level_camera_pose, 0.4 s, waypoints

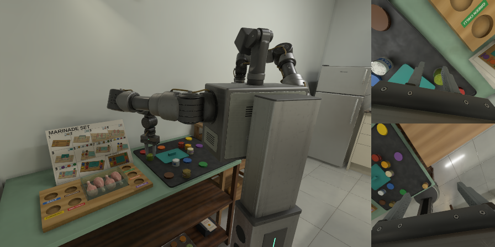R 377 223 1310, 0 100 0, 95 0 31, 110. L -207 535 1059, 0 100 -1, -94 0 35, 41. Base. Camera 1402, 1 30 95, 100 -3 0
R594556577500600500595500531110 L448634515500600499406500535041 B500500500

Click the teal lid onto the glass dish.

L477637542500600499435500576041
